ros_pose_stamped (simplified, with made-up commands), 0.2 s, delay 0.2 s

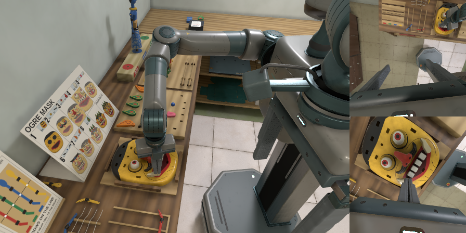R 562 94 44, 0 0 -100, -99 -13 0, 2. L 376 435 468, 0 0 -100, 0 -100 0, 128. Base. Camera 564 604 795, -9 -73 -68, -99 11 2
right_pose: {position: {x: 0.5618, y: 0.0936, z: 0.0437}, orientation: {x: 0.751, y: -0.661, z: 0.000, w: 0.001}}
right_gripper: {position: 0.0025}
left_pose: {position: {x: 0.3765, y: 0.4354, z: 0.4684}, orientation: {x: 1.000, y: 0.001, z: -0.001, w: 0.001}}
left_gripper: {position: 0.1280}
base: {forward: 0.0000, left: 0.0000, turn_left: 0.000}

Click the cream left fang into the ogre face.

right_pose: {position: {x: 0.5592, y: 0.0917, z: 0.0224}, orientation: {x: 0.751, y: -0.660, z: 0.000, w: 0.000}}
right_gripper: {position: 0.0062}
left_pose: {position: {x: 0.3756, y: 0.4353, z: 0.4687}, orientation: {x: 1.000, y: 0.001, z: -0.002, w: 0.001}}
base: {forward: -0.0001, left: -0.0001, turn_left: 0.000}
